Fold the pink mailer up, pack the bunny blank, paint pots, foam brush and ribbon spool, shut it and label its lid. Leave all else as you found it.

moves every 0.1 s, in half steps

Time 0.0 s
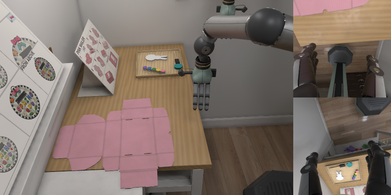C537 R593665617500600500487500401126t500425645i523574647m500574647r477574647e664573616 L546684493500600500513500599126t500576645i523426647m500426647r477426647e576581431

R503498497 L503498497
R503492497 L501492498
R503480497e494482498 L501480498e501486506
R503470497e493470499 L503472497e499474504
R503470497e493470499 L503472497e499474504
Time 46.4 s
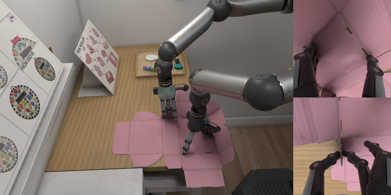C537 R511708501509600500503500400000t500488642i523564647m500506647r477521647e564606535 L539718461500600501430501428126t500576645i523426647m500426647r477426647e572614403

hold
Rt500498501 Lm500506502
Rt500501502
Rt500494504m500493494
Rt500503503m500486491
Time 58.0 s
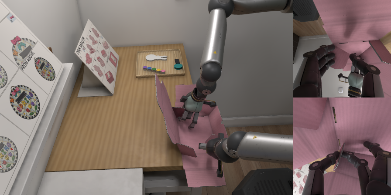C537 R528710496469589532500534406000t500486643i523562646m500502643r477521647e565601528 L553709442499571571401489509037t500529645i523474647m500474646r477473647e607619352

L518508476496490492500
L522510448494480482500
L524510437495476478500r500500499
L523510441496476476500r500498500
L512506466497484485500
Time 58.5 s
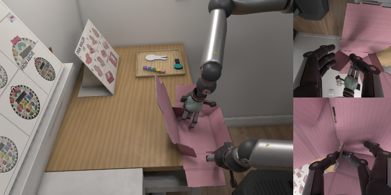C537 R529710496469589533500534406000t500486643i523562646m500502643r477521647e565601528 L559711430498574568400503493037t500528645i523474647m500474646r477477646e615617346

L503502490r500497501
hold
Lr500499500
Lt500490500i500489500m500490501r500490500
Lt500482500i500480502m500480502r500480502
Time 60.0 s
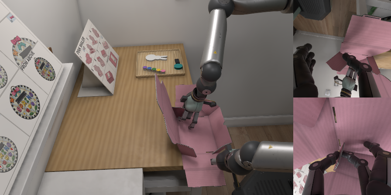C537 R529710496469589532500534406000t500486643i523562646m500502643r477521647e565601528 L559711429498574567401506491072t500510645i523418641m500420641r477419641e616617346

Li500494498m500494498r500493497
L500500497500496497500i500494498m500494498r500493497
L499496479497478485500i500494497m500494498r500493497
L502492457496460471500i500494497m500494498r500494498
L502490447495452465500i500494496m500494497r500495497
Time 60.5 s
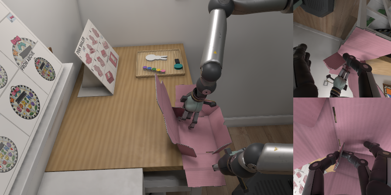C537 R529710496469589533500534406000t500486643i523562646m500502643r477521647e565601528 L560710422496576565407520470083t500510645i523408637m500410638r477409637e619616344

L500490446496450463500i500494497m500493496r500494497
L501492449496450463500r500495497
L501496452495452465500
L498504455497452466500
L495514459500450466500
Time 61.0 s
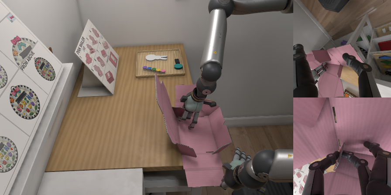C537 R529710496469589532500534406000t500486643i523562646m500502643r477521647e565601528 L560710408492580560442545432088t500510645i523403634m500404635r477404634e626614341

L494526466502450466500e500502500
L493534474504450467500
L490540484507454469500
L492544494510462472500
L492542506512476482500
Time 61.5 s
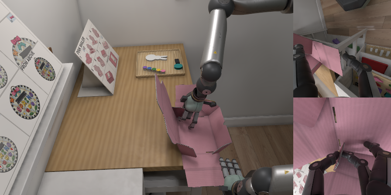C537 R529710496469589532500534406000t500486643i523562646m500502643r477521647e565601528 L558720403491578561489561421088t500510645i523403634m500404635r477404634e625617342

L495540522515486489500
L496526536515494494500
L496512546511498499500
L496496549508500499500
L497480542507500498500
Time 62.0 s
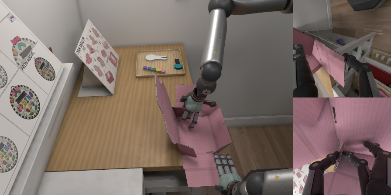C537 R529710496469589532500534406000t500486643i523562646m500502643r477521647e565601528 L557724412491572569495569428088t500510645i523403634m500404635r477404634e621623345

L497462532507500498500
L498452522504502498500
L498448519500506503500t500499500
L499450517498514512500t500497498
L500456518494526526500t500495497
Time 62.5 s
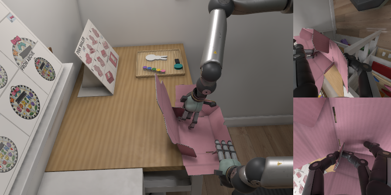C537 R529710496469589532500534406000t500486643i523562646m500502643r477521647e565601528 L556711419492570571485570430088t500510645i523403634m500404635r477404634e622620343

L502462523491534539500t500493495
L503468521488538542500t500493495
L505476519486540543500t500494495e504478495
L504482517483540543500t500496497
L504484517480540543500t500499500
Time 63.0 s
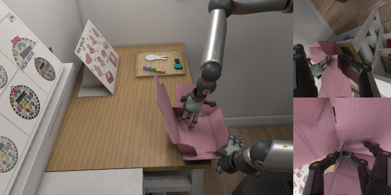C537 R528710496469589533500534406000t500486643i523562646m500502643r477521647e565601528 L557704423489575566440548435082t500504640i523403634m500404635r477404634e623614342

L504486517479536545500t500502503
L504488517479532545500t500506506
L503492515480528543500t500508507
L502492517480526543500t500509507
L502494517477520543500t500507504
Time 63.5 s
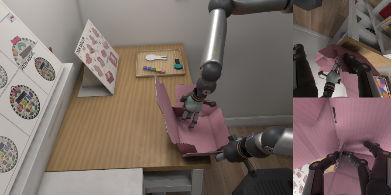C537 R528710496469589532500534406000t500486643i523562646m500502643r477521647e565601528 L558701427472579554411499455091t500513648i523403634m500404635r477404634e627613340

L503496515479516545500t500503501
L504498517479514545500t500497496
L502498517480512546500t500496495
L502498520479512547500t500497495
L504498524477510546500t500495495
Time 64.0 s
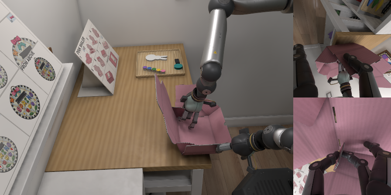C537 R528710496469589532500534406000t500486643i523562646m500502643r477521647e565601528 L558700431447572544415456470090t500512645i523403634m500404635r477404634e632616339

L502496535480500543500t500492494
L502496548483492540500t500488492
L504498537487490525500t500486493
L503502515494494511500t500488496
Lt500493501
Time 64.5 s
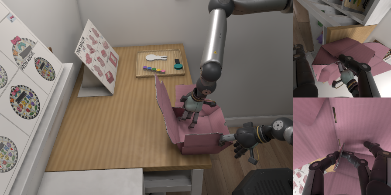C537 R528710496469589532500534406000t500486643i523562646m500502643r477521647e565601528 L558699438428561532431431476078t500500638i523403634m500404634r477404634e629627343

Lt500502506
L499500504t500512510
R503530513 L496498507499500504500t500522511
R504530514513506506500 L492498509498498509500t500531510
R504532514511508506500 L488498511496498507500t500529505
